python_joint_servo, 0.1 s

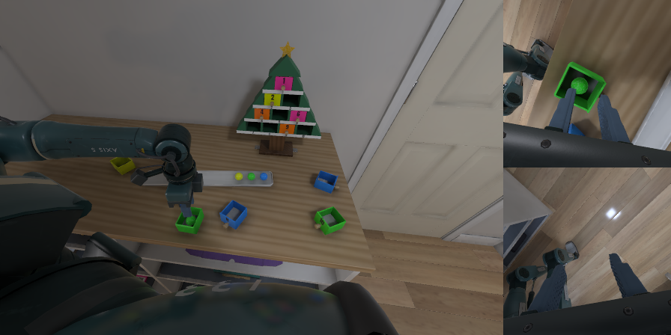R joints 19 125 -41 134 105 -56 36, 248 -420 118, -1 0 -100, -26 -97 1, 60. L joints 89 81 -101 135 -100 86 -5, 294 320 66, -5 8 -100, 86 51 0, 31. Torso joints 404. Base. Head 26 43. Camera 103 36 487, 66 32 -68, 44 -90 0
right.servo_j([0.335, 2.181, -0.722, 2.336, 1.825, -0.978, 0.627])
right.gripper.move(0.060)
left.servo_j([1.547, 1.418, -1.771, 2.355, -1.740, 1.507, -0.087])
left.gripper.move(0.031)
torso.move(0.404)
base.move(0.000, 0.000, 0.000)
head.move(0.452, 0.750)

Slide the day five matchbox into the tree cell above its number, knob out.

right.servo_j([0.334, 2.181, -0.723, 2.336, 1.823, -0.977, 0.627])
left.servo_j([1.584, 1.285, -1.811, 2.188, -1.630, 1.606, 0.287])
left.gripper.move(0.038)
